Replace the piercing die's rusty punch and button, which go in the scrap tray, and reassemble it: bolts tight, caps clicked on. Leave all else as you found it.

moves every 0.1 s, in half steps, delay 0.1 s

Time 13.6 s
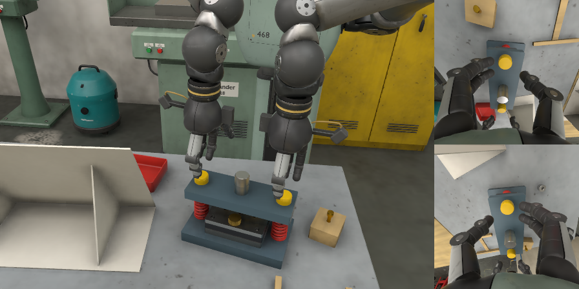C532 R497607412500600500535500594045t500467645i523530646m500530646r477603629e471509481 L535606398500600500466500406045t500533645i523470646m500470646r477399630e599517433

R500500503 L502502504
R503518503500498500500 L503518506
R504538504 L502536507
R503544503 L502542504
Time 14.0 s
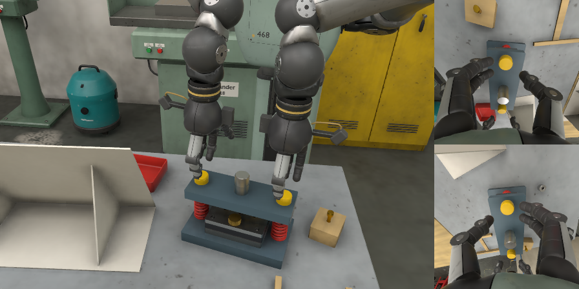C532 R498609412500600500534500594045t500467645i523530646m500530646r477603629e471511480 L535609399500600500466500406045t500532645i523469646m500469646r477397629e599519432

R501536501 L500536503
R500520503 L500518503
hold
L502498504
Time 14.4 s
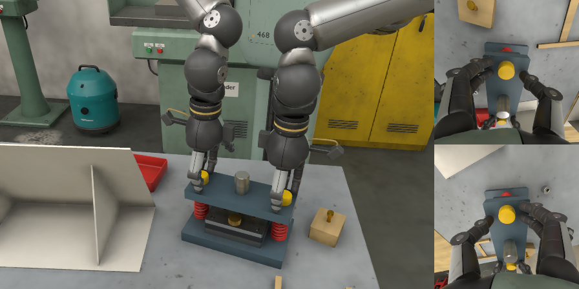C532 R498616412500600500534500594045t500467645i523530646m500530646r477603629e470514479 L535615399500600500466500406045t500532645i523469646m500469646r477397629e599521431

hold
Rt500501500i500499500m500499500 Lt500499500i500501500m500501500
Rt500505500i500496500m500496500 Lt500495500i500505500m500505500
Rt500508500i500492500m500492500 Lt500492500i500508500m500508500
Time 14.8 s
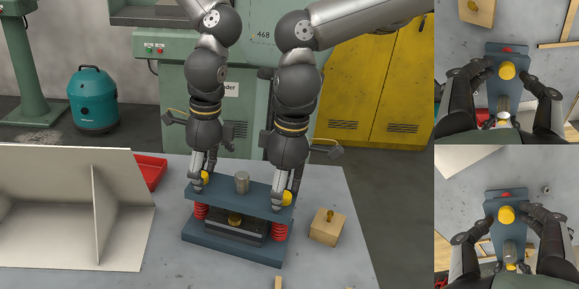C532 R498616412500600500534500594044t500468645i523530646m500530646r477603629e470514479 L535615399500600500466500406044t500532645i523469646m500470646r477397629e599522431

Rt500511500i500490500m500490500 Lt500489500i500511500m500510500
Rt500512500i500489500m500489500 Lt500488500i500511500m500511500
Rt500512500i500489500m500489500 Lt500488500i500512500m500512500
Rt500502499i500499499m500499499r500499501 Lt500490496i500508497m500508497r500502502
